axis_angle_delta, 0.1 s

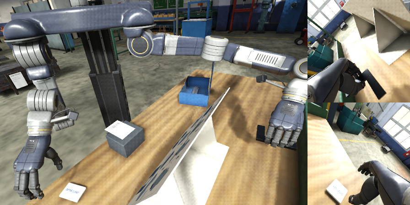R 436 -123 106, 8 0 -100, 97 -22 8, 77, tips 15 1 124, 21 92 125, 4 93 125, -12 94 121, -27 93 108. L 415 598 101, 0 1 -100, -66 76 1, 17, tips 18 -31 124, 20 -64 125, 3 -62 125, -13 -60 121, -27 -59 109. Base. Camera 752 184 521, -85 7 -53, 13 99 -8

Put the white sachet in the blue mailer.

right position: -1.2 2.4 -1.1; rotation: 0.06 0.37 -0.93 9.2; gripper: 7.7; thumb: 0.0 0.0 0.0; index: 0.0 0.0 0.0; middle: 0.0 0.0 0.0; ring: 0.0 0.0 0.0; little: 0.0 0.2 -0.1
left position: 0.0 0.0 0.9; rotation: -0.79 0.61 0.10 0.2; gripper: 0.3; thumb: 0.1 -3.6 -1.7; index: 0.0 2.2 -0.9; middle: 0.1 1.1 -0.5; ring: 0.1 0.4 -0.1; little: 0.0 0.0 0.0
base: 0.0 0.0 0.0
